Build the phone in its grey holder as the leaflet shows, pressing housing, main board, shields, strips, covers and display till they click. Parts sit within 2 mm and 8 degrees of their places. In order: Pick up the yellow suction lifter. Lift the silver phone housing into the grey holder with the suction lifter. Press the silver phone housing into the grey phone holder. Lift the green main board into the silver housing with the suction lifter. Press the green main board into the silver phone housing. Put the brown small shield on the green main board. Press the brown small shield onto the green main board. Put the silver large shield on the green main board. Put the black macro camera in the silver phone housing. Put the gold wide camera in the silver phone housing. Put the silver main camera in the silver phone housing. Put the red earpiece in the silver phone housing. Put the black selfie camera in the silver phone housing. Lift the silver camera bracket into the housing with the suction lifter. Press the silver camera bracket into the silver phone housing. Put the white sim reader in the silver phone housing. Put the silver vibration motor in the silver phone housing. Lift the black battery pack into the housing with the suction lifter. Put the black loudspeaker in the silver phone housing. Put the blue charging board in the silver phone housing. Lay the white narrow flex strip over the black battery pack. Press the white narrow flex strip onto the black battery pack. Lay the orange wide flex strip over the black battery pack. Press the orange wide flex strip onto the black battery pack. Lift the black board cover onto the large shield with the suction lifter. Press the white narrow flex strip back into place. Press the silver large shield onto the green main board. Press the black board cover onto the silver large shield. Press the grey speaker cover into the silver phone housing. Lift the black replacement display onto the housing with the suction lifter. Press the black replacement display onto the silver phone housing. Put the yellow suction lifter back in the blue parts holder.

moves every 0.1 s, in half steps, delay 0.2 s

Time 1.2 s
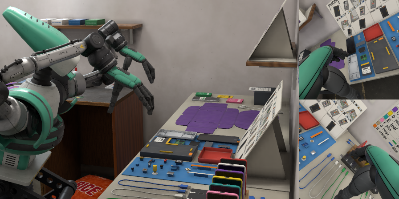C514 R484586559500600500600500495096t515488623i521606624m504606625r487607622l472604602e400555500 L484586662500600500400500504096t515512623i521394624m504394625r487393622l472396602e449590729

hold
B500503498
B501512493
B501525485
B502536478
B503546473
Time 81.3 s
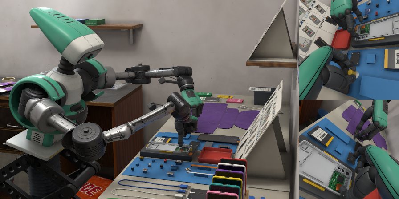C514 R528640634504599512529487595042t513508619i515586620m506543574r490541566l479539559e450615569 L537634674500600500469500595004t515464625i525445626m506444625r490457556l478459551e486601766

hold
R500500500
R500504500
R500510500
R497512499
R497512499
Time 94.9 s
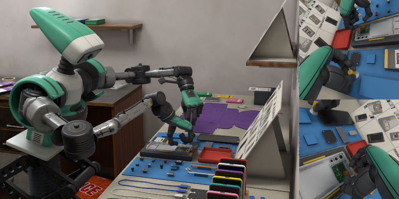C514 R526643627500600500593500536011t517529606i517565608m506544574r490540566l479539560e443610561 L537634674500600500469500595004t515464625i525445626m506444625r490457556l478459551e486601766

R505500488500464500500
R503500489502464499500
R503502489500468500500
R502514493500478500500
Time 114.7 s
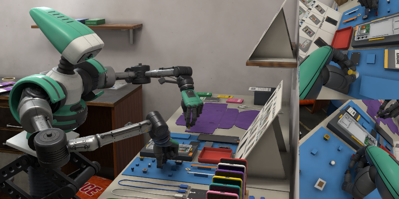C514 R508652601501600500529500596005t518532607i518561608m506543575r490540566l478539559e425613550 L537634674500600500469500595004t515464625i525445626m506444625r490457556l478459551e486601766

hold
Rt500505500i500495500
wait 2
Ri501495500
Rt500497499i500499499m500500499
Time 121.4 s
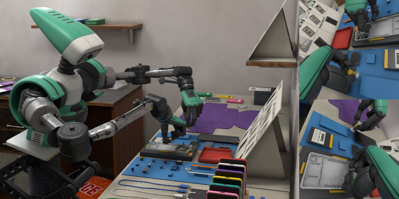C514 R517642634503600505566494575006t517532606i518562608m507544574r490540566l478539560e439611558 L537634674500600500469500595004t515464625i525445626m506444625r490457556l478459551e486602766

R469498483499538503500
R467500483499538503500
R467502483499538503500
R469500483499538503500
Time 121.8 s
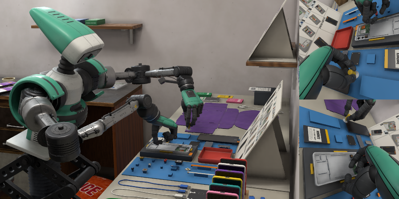C514 R510642630504600503585495553006t517532606i518562608m507544574r490540566l478539560e432609553 L537634674500600500469500595004t515464625i525445626m506444625r490457556l478459551e486601766

R469498483499538504500
R467498483499538503500
R467500483499538503500
R467500483499538503500
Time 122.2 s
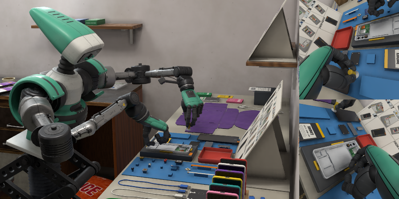C514 R502642626502600502597497523006t517532606i518562608m507544574r490540566l478539560e427608550 L537634674500600500469500595004t515464625i525445626m506444625r490457556l478459551e486601766

R469500483499538503500
R469500483499536503500e502492499
R469502483499536504500
R469504483499536503500
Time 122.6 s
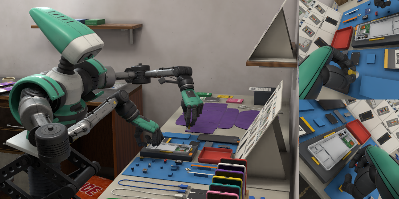C514 R496642622502600501600498495006t517532606i518562608m507544574r490540566l478539560e426608550 L537634674500600500469500595004t515464625i525445626m506444625r490457556l478459551e486601766

R475518487499530503500
R486538494499516503500
R496538499
R498520501
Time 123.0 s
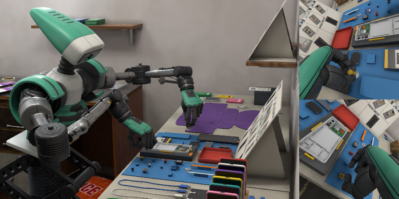C514 R490644619501600501596499473006t517532606i518562608m507544574r490540566l478539560e426608550 L537634674500600500469500595004t515464625i525445626m506444625r490457556l478459551e486601766

hold
hold
R501506502t501499500i500501500
R503512503
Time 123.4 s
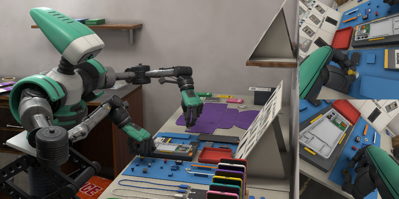C514 R490649619501600500596499471006t517532606i518562608m507544574r490540566l478539560e426610550 L537634674500600500469500595004t515464625i525445626m506444625r490457556l478459551e486602766

R501512504t500499500i500501500
R501510502
hold
hold
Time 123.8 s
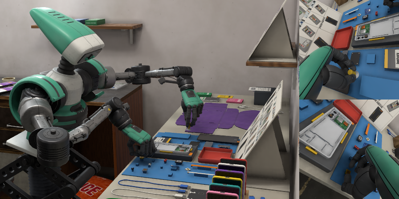C514 R490651619500600500596500471008t518531606i518563608m507544574r490540566l478539560e426612550 L537634674500600500469500595004t515464625i525445626m506444625r490457556l478459551e486602766

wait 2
Rt500502500i500497500
Rt500505500i500495500
hold
Ri501495500
Ri501495500
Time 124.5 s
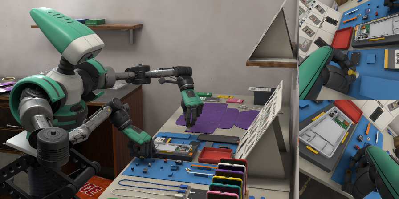C514 R490652619500600500596500471003t517533606i518560608m507544574r490540566l478539560e426612550 L537634674500600500469500595004t515464625i525445626m506444625r490457556l478459551e486602766

Rt500498499i500498499
Rt501501498i501497497m500500497r500501498l501501498
Rt501502498r500500497l501501497
Rt501505499i501497499m500500497
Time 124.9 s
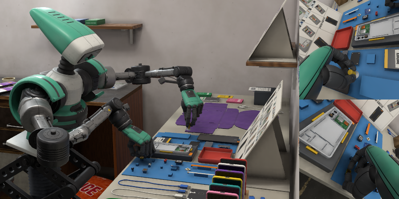C514 R490651619501600500596500471002t517534607i519557609m507544574r490540566l478539560e426612550 L537634674500600500469500595004t515464625i525445626m506444625r490457556l478459551e486602766

Rm500500497r500500497l501500497
Ri500496499m500500497r500500497
Rt500504498m500500497l500500498
Rm500500497r500500497l500500498
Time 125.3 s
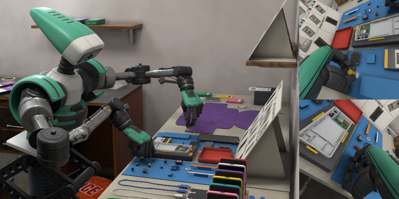C514 R490651619501600500596500471001t518534606i519558608m507544570r490540562l479539556e426612550 L537634674500600500469500595004t515464625i525445626m506444625r490457556l478459551e486602766

R500498500
R497484499m500500497r500501498l500501498
R499468498
R503456501
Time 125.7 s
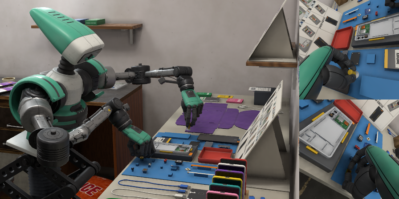C514 R490651619500600500596500471002t518534606i518558608m507544567r490540559l479540554e426611550 L537634674500600500469500595004t515464625i525445626m506444625r490457556l478459551e486602766

R510454505m500501499r500501499l500501499e518478505
R540466519
R569482532498502501500
R586494540
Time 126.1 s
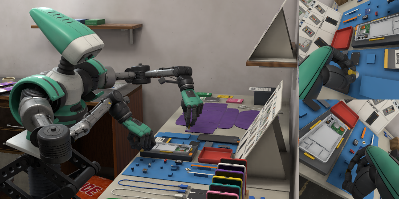C514 R492642620501600500596499471002t518534606i518558608m507544564r490541558l478541552e431608552 L537634674500600500469500595004t515464625i525445626m506444625r490457556l478459551e486601766

R591496542500504500500
R591498542e566496556
R591500542e561492558
R591502542499502498500e555494560
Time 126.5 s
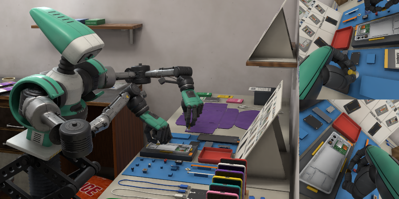C514 R510641629499600500595501469002t518534606i518558608m507545564r490542558l478541552e447608564 L537634674500600500469500595004t515464625i525445626m506444625r490457556l478459551e486601766

R584508538e548498558
R554522525501502496500e526506536
R522536510
R504526501
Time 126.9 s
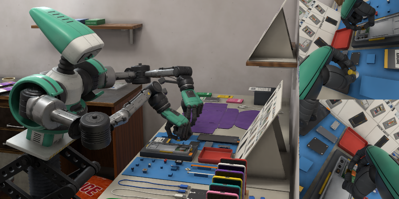C514 R527642636499600499595501468002t518534606i518558608m507545564r490542558l478541552e456607574 L537634674500600500469500595004t515464625i525445626m506444625r490457556l478459551e486601766

hold
hold
R498500501
hold
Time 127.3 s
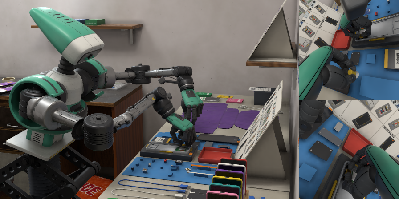C514 R530647638500600500595500467002t518534606i518558608m507545564r490542558l478541552e457609576 L537634674500600500469500595004t515464625i525445626m506444625r490457556l478459551e486601766

R500500500502500499500
R500502500504500499500
R498504501504500499500
R498506501504500499500
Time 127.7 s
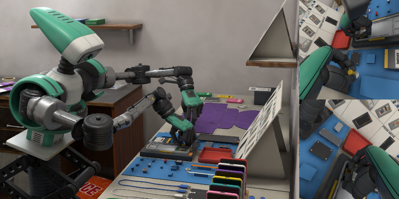C514 R530647638501600500595499467002t518534606i518558608m507545564r490542558l478541552e457609576 L537634674500600500469500595004t515464625i525445626m506444625r490457556l478459551e486601766

hold
hold
hold
hold
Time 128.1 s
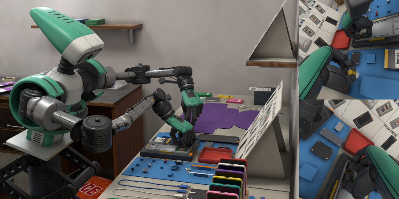C514 R530648638502600503595500467002t518534606i518558608m507545564r490542558l478541552e456610575 L537634674500600500469500595004t515464625i525445626m506444625r490457556l478459551e486601766

R501498497
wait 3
Rt500502499i500498499
Rt500501500i500499500
Rt500499500i500501500
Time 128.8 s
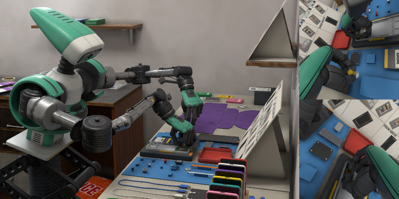C514 R530648638502600503595500467002t518534606i518558608m507545564r490542558l478541552e456610575 L537634674500600500469500595004t515464625i525445626m506444625r490457556l478459551e486601766

Rt500498500i500502500
Rt500497500i500503500
Rt500497500i499505500m500499504r500500502l500499502
Rm500500506r500500504l500500503
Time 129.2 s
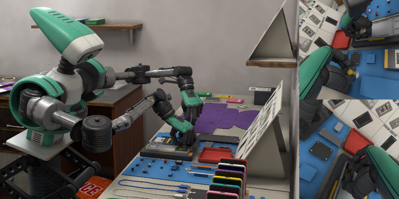C514 R530648638502600503595500467005t518532606i518559608m507545564r490542558l478541552e456610575 L537634674500600500469500595004t515464625i525445626m506444625r490457556l478459551e486601766

Rm500500506r500499503l500499504
Rm499500506
Rr500500502
R498492501r500500502l500500502
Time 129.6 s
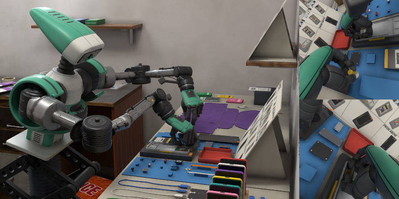C514 R530648638502600503595500467008t518530606i518563608m507544571r490541561l478540556e456610575 L537634674500600500469500595004t515464625i525445626m506444625r490457556l478459551e486601766

R498478501
R495470497500496500500m500500501r500500502
R488468489500488500500r500500502l501500501
R481476479500478500500r500500502
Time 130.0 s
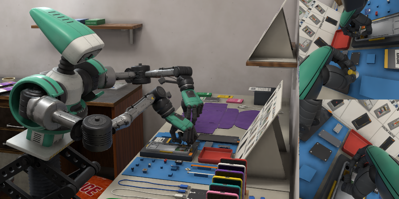C514 R530645638502600503595499468008t518530606i518564608m506544573r490541563l478540557e456609575 L537634674500600500469500595004t515464625i525445626m506444625r490457556l478459551e486601766

R474488471498468501500r500500502
R470498465498464501500l500499501
R469500464500464500500r500499501e447496448
R469500464500462500500
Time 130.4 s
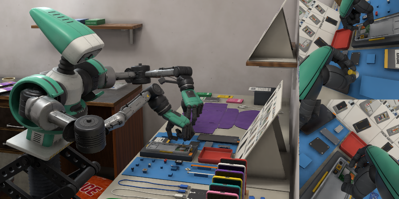C514 R525641633501600502599499486008t518530606i518564608m506544574r490541565l479540558e451608568 L537634674500600500469500595004t515464625i525445626m506444625r490457556l478459551e486601766

R469498464500462500500
R469500464500464500500
R471500463500464500500
R471500463500462500500 Lt502487496i497507498
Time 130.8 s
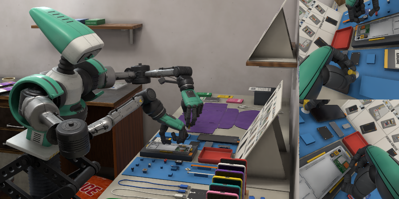C514 R518641624501600502599499517008t518530606i518564608m506544574r490540566l478539559e437608556 L537634674500600500469500595004t515464625i525445626m506444625r490457556l478459551e486601766

R469498464500462500500
R469500464500464500500
R472500465500464500500
R472500465500462500500
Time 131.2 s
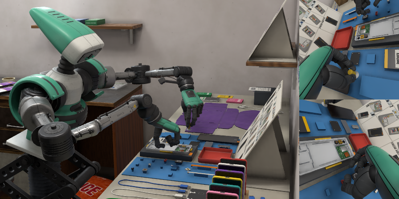C514 R512641616500600501590499544008t518530606i518564608m506544574r490540566l478539559e426607550 L537634674500600500469500595004t515464625i524444626m506444625r490457556l478459551e486601766

R469500464500462500500
R469500464500462500500
R469498464498462501500
R469500464498464501500
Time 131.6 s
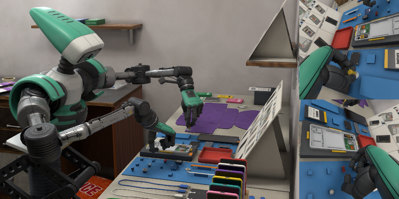C514 R506641609500600501576499564008t518530606i518564608m506544574r490540566l478539559e420607547 L537634674500600500469500595004t515464625i524444626m506444625r490457556l478459551e486601766

R471500463500464500500e477492493
R471500463500462500500
R471500463498462501500
R472504465498464501500
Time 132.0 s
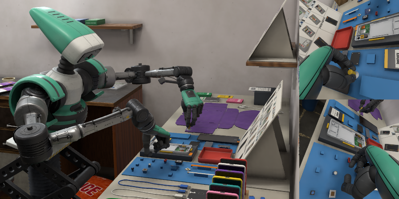C514 R499641600500600501553499585008t518530606i518564608m506544574r490540566l478539559e413606545 L537634674500600500469500595004t515464625i524444626m506444625r490457556l478459551e486601766

R473512467500466500500
R479526475500474500500
R489540487498486501500
R495536497
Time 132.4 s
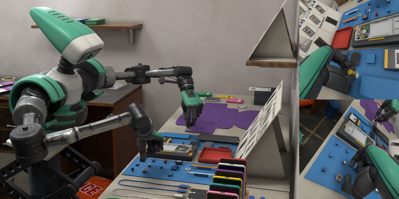C514 R494644593501600501531499595008t518530606i518564608m506544574r490540566l478539559e410607544 L537634674500600500469500595004t515464625i524444626m506444625r490457556l478459551e486601766

R498518501
hold
hold
hold
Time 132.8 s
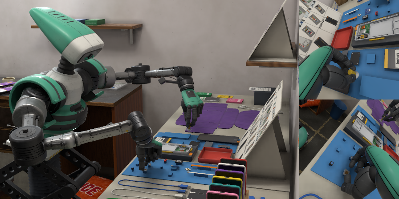C514 R493649592500600500529500596008t518530606i518564608m506544574r490540566l478539559e410608544 L537634674500600500469500595004t515464625i524444626m506444625r490457556l478459551e486601766

hold
R501480502t500498500i500502499
R503462503
R515460520
R529470539498500501500
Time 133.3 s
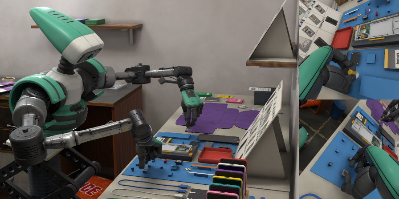C514 R493646592500600500529500596009t518529606i518565608m506544574r490540566l478539559e410608544 L537634674500600500469500595004t515464625i524444626m506444625r490457556l478459551e486601766

R546482559e567500518
R557494572496500501500e577500526
R560498577
R560498577498500501500
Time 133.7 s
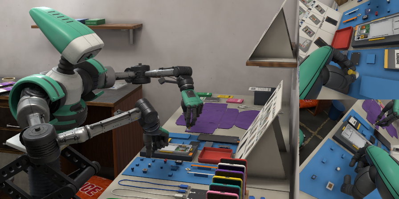C514 R501641602500600499529501596011t518528606i518566607m506544574r490540566l478539559e419607547 L537634674500600500469500595004t515464625i524444626m506444625r490457556l478459551e486601766

R560500577496500499500 Lt501488496i498508497
R561500579
R561500579497500499500
R560498577497502499500e570488560
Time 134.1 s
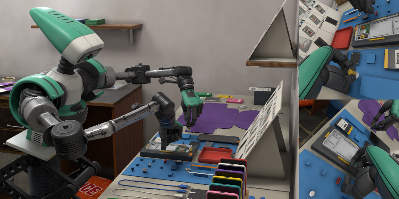C514 R515641621499600496529505596011t518528606i518566607m506544574r490540566l478539559e441608559 L537634674500600500469500595004t515464625i524444626m506444625r490457556l478459551e486601766

R559502573496502499500e564484563
R553506567e554490563
R533522544
R514534517
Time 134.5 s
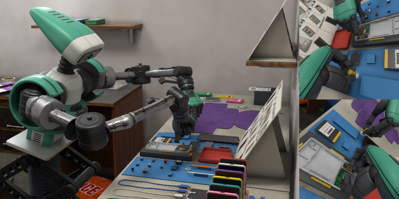C514 R528642637498600493529507595011t518528606i518566607m506544574r490540566l478539559e455606573 L537634674500600500469500595004t515464625i524444626m506444625r490457556l478459551e486601766

R503526501
hold
R500500500
hold
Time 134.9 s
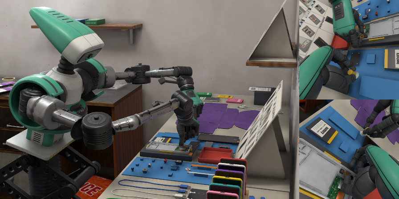C514 R529647639498600493529507595011t518528606i518566607m506544574r490540566l478539559e456608575 L537634674500600500469500595004t515464625i524444626m506444625r490457556l478459551e486601766

hold
R499506498
R499510498
R498508501
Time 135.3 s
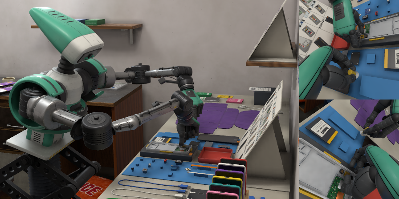C514 R529647639499600493529507595011t518528606i518566607m506544574r490540566l478539559e456608575 L537634674500600500469500595004t515464625i524444626m506444625r490457556l478459551e486601766

R499504503
R501502504
R501500504
hold
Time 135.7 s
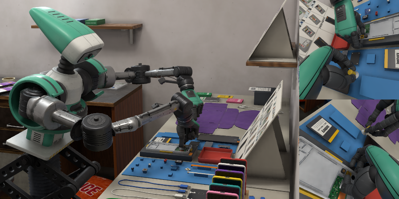C514 R529649640498600493529507595011t518528606i518566607m506544574r490540566l478539559e456609575 L537634674500600500469500595004t515464625i524444626m506444625r490457556l478459551e486601766

hold
Rt499500500
hold
R498494501
R497486497
R497480497
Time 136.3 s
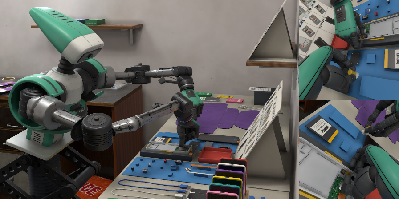C514 R530649640498600493529507595011t517528606i518566607m506544574r490540566l478539559e456609576 L537634674500600500469500595004t515464625i524444626m506444625r490457556l478459551e486601766

R499476496
R499480498
R500488500
hold
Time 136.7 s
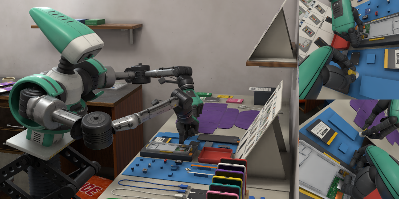C514 R529644639499600493529507595011t517528606i518566607m506544574r490540566l478539559e456608575 L537634674500600500469500595004t515464625i524444626m506444625r490457556l478459551e486601766

hold
hold
R490486488
R478474471
R458480446502500499500
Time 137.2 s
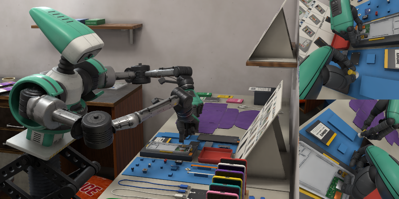C514 R529643639498600493529507595011t517528606i518566607m506544574r490540566l478539559e456607575 L537634674500600500469500595004t515464625i524444626m506444625r490457556l478459551e486601766

R441494427e438504432
R433500416504498501500e426504427
R433500414504498501500e420504433
R433500414504500501500
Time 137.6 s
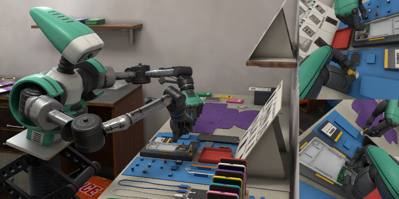C514 R521640629499600494530506595011t517528606i518566607m506544574r490540566l478539559e448607565 L537634674500600500469500595004t515464625i524444626m506444625r490457556l478459551e486601766

R431498415504500501500
R431502415
R433504414503500501500
R440514423504500501500
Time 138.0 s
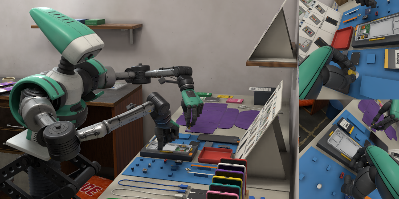C514 R505640608500600498529502596011t517528606i518566607m506544574r490540566l478539559e425608549 L537634674500600500469500595004t515464625i524444626m506444625r490457556l478459551e486601766

R450526436
R469540462e455496489
R489544487
R499528498
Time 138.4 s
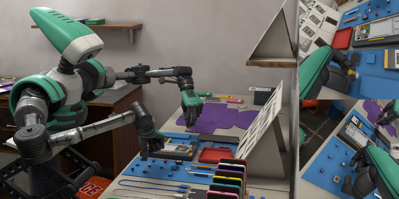C514 R494643594501600500529500596011t517528606i518566607m506544574r490540566l478539559e412607545 L537634674500600500469500595004t515464625i524444626m506444625r490457556l478459551e486601766

R501510502500500500500
hold
hold
R498506501
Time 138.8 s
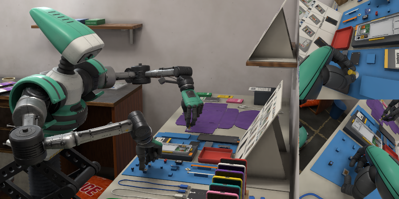C514 R493649592500600500529500596011t517528606i518566607m506544574r490540566l478539559e410608544 L537634674500600500469500595004t515464625i524444626m506444625r490457556l478459551e486601766

R498514501
R498514501
R500510500
hold
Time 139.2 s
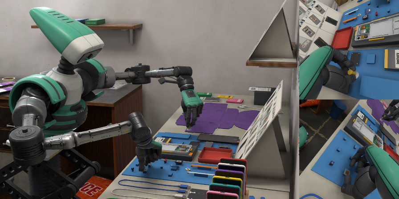C514 R493651592500600500529500596011t517528606i518566607m506544574r490540566l478539559e410608544 L537634674500600500469500595004t515464625i524444626m506444625r490457556l478459551e486601766

hold
R500500500
hold
Rt500503500i500498500
Rt500505500i500495500
hold
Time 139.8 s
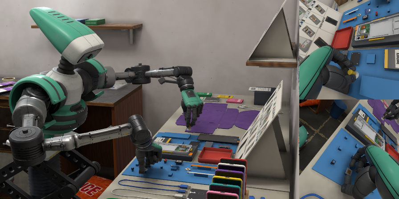C514 R493652592500600500529500596011t517528606i518566607m506544574r490540566l478539559e410608544 L537634674500600500469500595004t515464625i524444626m506444625r490457556l478459551e486601766

Ri501495500
Ri501495500
Rt501501500i501495500
Rt501498499i500499499
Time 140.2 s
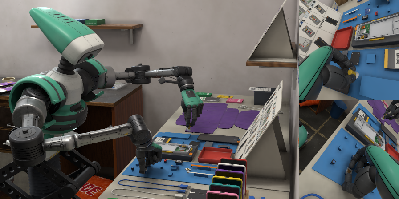C514 R493652592500600500529500596004t517533606i518561608m506544574r490540566l478539559e410608544 L537634674500600500469500595004t515464625i524444626m506444625r490457556l478459551e486601766

Rt501502498i500498498m500500498r500501498l501500499
Rm500500497r500500497l501501497
Rt500504499i500497499m500500497
Rm500500497r500500497
